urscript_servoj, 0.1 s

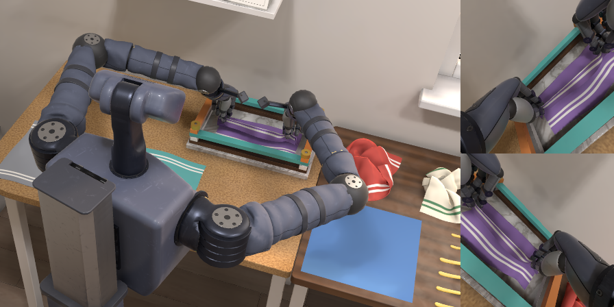R joints 84 32 -83 83 -112 59 -153, 659 -93 852, 0 1 -100, 89 46 0, 0, tips 14 38 125, 21 50 126, 3 50 125, -13 47 122, -27 49 110. L joints 98 29 -103 97 58 -70 80, 612 87 852, 0 0 -100, -100 -6 0, 0, tips 15 -37 125, 21 -50 126, 4 -50 126, -13 -47 122, -28 -49 109. Torso joints 562. Base. Camera -729 -630 2144, 65 33 -69, 52 -85 8
servoj([1.4580, 0.5520, -1.4433, 1.4408, -1.9519, 1.0330, -2.6657]) # right
rq_move(255) # right
set_thumb([0.014, 0.038, 0.125]) # right
set_index([0.021, 0.050, 0.126]) # right
set_middle([0.003, 0.050, 0.125]) # right
set_ring([-0.013, 0.047, 0.122]) # right
set_little([-0.027, 0.049, 0.110]) # right
servoj([1.7023, 0.5111, -1.7933, 1.6929, 1.0195, -1.2220, 1.3933]) # left
rq_move(255) # left
set_thumb([0.015, -0.037, 0.125]) # left
set_index([0.021, -0.050, 0.126]) # left
set_middle([0.004, -0.050, 0.126]) # left
set_ring([-0.013, -0.047, 0.122]) # left
set_little([-0.028, -0.049, 0.109]) # left
set_torso([0.562])
set_base([0.000, 0.000, 0.0000])

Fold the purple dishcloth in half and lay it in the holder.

servoj([1.4553, 0.5628, -1.4448, 1.4613, -1.9583, 1.0339, -2.6550]) # right
set_thumb([0.018, 0.069, 0.110]) # right
set_index([0.019, 0.032, 0.118]) # right
set_middle([0.005, 0.041, 0.121]) # right
set_ring([-0.013, 0.048, 0.122]) # right
set_little([-0.027, 0.050, 0.109]) # right
servoj([1.7014, 0.5133, -1.7922, 1.7138, 1.0127, -1.2326, 1.4095]) # left
set_thumb([0.018, -0.069, 0.111]) # left
set_index([0.019, -0.032, 0.117]) # left
set_middle([0.005, -0.041, 0.121]) # left
